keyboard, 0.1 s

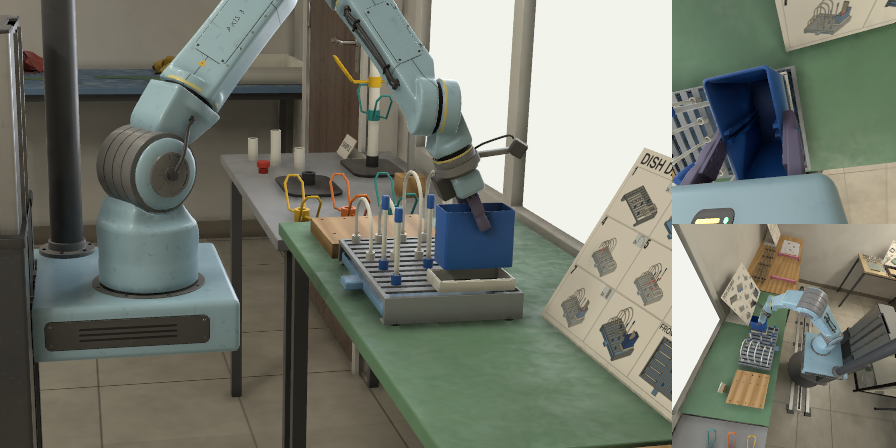R 230 412 1641, 43 90 9, 20 0 -98, 57. Base. Camera 538, 1 25 97, 100 -2 0

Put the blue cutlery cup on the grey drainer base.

> f1 x9
